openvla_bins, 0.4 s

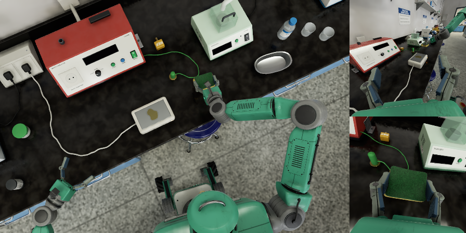R 139 -164 1350, -23 -68 70, 96 -29 4, 78. L -371 197 1148, 54 -81 22, 83 48 -29, 116. Base. Camera 1389, -1 -19 -98

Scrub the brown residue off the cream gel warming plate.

119 133 127 128 125 123 157 128 128 128 128 128 128 255 128 128 128
